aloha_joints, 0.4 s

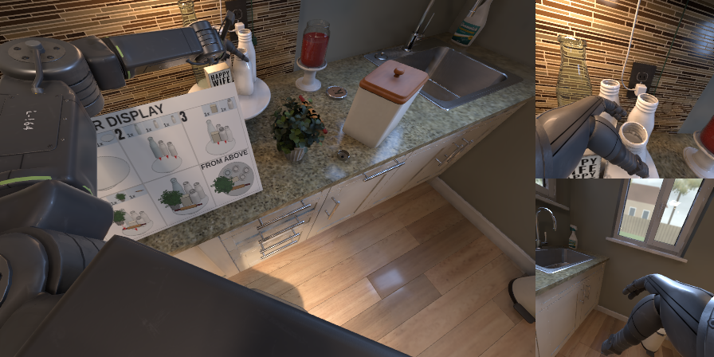R joints 111 102 -105 102 63 -42 63, 490 -573 213, 49 19 -85, 67 -71 23, 74, tips 12 -4 105, 20 82 105, 5 83 105, -8 34 55, -18 32 50. L joints 100 50 -109 73 -134 36 -53, 746 352 217, 66 -41 -62, -55 -84 -2, 76, tips 12 5 105, 20 -83 106, 5 -84 105, -9 -34 55, -18 -33 49. Torso joints 781. Base. Head 20 55. Camera 122 23 530, 53 19 -82, 34 -94 0
[1.737, 0.871, -1.899, 1.272, -2.332, 0.634, -0.919, 0.94, 0.012, 0.005, 0.105, 0.020, -0.083, 0.106, 0.005, -0.084, 0.105, -0.009, -0.034, 0.055, -0.018, -0.033, 0.049, 1.929, 1.782, -1.841, 1.772, 1.098, -0.734, 1.102, 0.92, 0.012, -0.004, 0.105, 0.020, 0.082, 0.105, 0.005, 0.083, 0.105, -0.008, 0.034, 0.055, -0.018, 0.032, 0.050, 0.781, 0.000, 0.000, 0.000, 0.349, 0.967]

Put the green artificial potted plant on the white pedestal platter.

[1.874, 1.011, -1.900, 1.551, -2.323, 0.856, -0.975, 0.94, 0.012, 0.005, 0.105, 0.020, -0.083, 0.106, 0.005, -0.084, 0.105, -0.009, -0.034, 0.055, -0.018, -0.033, 0.049, 1.948, 1.835, -1.751, 1.791, 1.518, -0.791, 0.605, 0.92, 0.012, -0.004, 0.105, 0.019, 0.082, 0.105, 0.005, 0.083, 0.105, -0.008, 0.034, 0.055, -0.018, 0.033, 0.050, 0.781, 0.000, 0.000, 0.000, 0.348, 0.967]
